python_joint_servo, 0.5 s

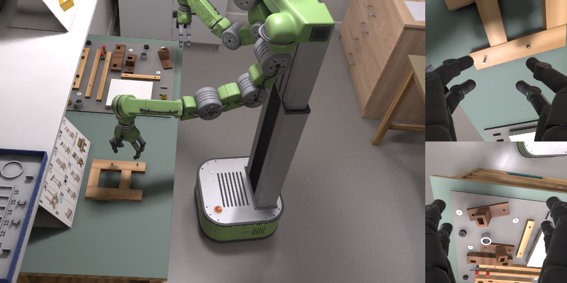R joints 44 -38 80 77 105 165 -29, 312 -420 189, 0 0 -100, 0 100 0, 126, tips 18 -74 147, 18 74 147, -18 74 147, -18 -74 147. L joints 5 17 44 41 133 130 -79, 598 242 132, -1 0 -100, 89 -46 -1, 68, tips 18 46 147, 18 -37 147, -18 -37 147, -18 37 147. Torso joints 776. Base. Camera 586 1429 1579, -17 -63 -76, -98 15 10
right.servo_j([0.769, -0.668, 1.390, 1.343, 1.832, 2.878, -0.509])
right.gripper.move(0.126)
right.move_thumb(0.018, -0.074, 0.147)
right.move_index(0.018, 0.074, 0.147)
right.move_middle(-0.018, 0.074, 0.147)
right.move_ring(-0.018, -0.074, 0.147)
left.servo_j([0.087, 0.303, 0.765, 0.723, 2.329, 2.262, -1.380])
left.gripper.move(0.068)
left.move_thumb(0.018, 0.046, 0.147)
left.move_index(0.018, -0.037, 0.147)
left.move_middle(-0.018, -0.037, 0.147)
left.move_ring(-0.018, 0.037, 0.147)
torso.move(0.776)
base.move(0.000, 0.000, 0.000)

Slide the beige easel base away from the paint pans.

right.servo_j([0.771, -0.669, 1.390, 1.343, 1.832, 2.878, -0.510])
left.servo_j([0.193, 0.489, 0.461, 0.675, 2.487, 1.986, -1.004])
left.gripper.move(0.050)
left.move_thumb(0.018, 0.037, 0.147)
left.move_index(0.018, -0.033, 0.147)
left.move_middle(-0.018, -0.033, 0.147)
left.move_ring(-0.018, 0.033, 0.147)
